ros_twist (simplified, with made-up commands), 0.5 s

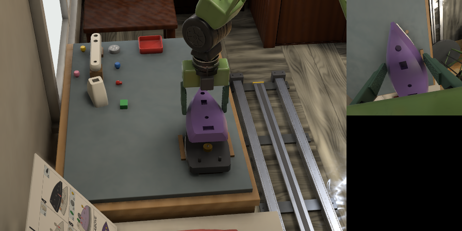R 637 -27 103, 0 0 -100, -79 -61 1, 92. Base. Camera 70 962 1054, 42 -63 -65, -83 -55 0

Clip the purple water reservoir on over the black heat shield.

twist: {linear: {x: -0.002, y: -0.001, z: -0.024}, angular: {x: 0.00, y: -0.02, z: 0.00}}
gripper: {position: 0.084}
cmd_vel: {linear: {x: 0.000, y: 0.000}, angular: {z: 0.000}}
